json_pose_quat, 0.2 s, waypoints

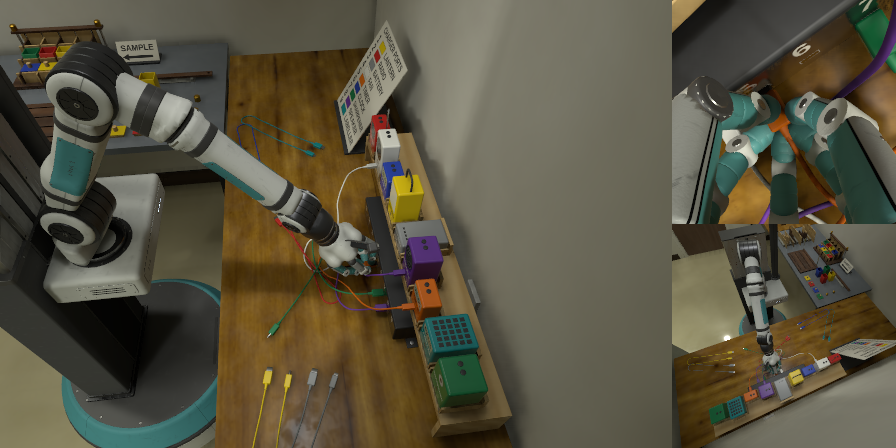R 658 -97 27, 55 -1 -83, -83 0 -55, 8, tips 0 -18 144, 13 -3 149, 6 7 147, -5 7 146, -14 -3 148. Base. Camera 513 -667 906, 8 62 -78, 99 -12 1
{"arm": {"position": [0.658, -0.097, 0.027], "rotation": [0.201, -0.676, 0.677, -0.208], "gripper": 0.008, "thumb": [0.000, -0.018, 0.144], "index": [0.013, -0.003, 0.149], "middle": [0.006, 0.007, 0.147], "ring": [-0.005, 0.007, 0.146], "little": [-0.014, -0.003, 0.148]}, "base": [0.000, 0.000, 0.000]}

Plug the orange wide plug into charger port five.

{"arm": {"position": [0.665, -0.096, 0.026], "rotation": [0.201, -0.677, 0.677, -0.208], "gripper": 0.004, "thumb": [0.000, -0.012, 0.141], "index": [-0.009, 0.003, 0.135], "middle": [-0.005, -0.007, 0.136], "ring": [0.005, -0.006, 0.136], "little": [0.008, 0.003, 0.135]}}
